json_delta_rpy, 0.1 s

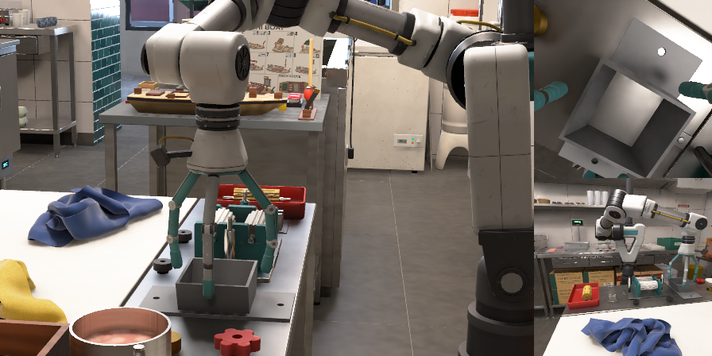R 408 264 901, 0 0 -100, 12 -99 0, 132, tips 0 -73 200, 63 37 200, -63 36 200. Base. Camera 83 1391 1309, 22 -95 -23, -97 -23 2

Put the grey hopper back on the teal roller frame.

{"arm": {"position": {"x": -0.2, "y": -0.5, "z": -0.9}}}
